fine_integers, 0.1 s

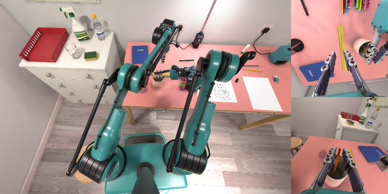R 574 -120 131, 24 91 -34, 97 -26 0, 22. L 687 -179 160, 0 0 -100, -100 6 0, 26. Camera 38 -7 855, 44 -3 -90, -7 -100 0
57387,-11989,13068,-16871,-12872,-11773,2168,68724,-17892,16015,-21562,22840,-40,2637

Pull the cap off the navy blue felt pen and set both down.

56975,-13570,14321,-16872,-12874,-11773,2228,68724,-17889,16018,-21562,22840,-40,2637
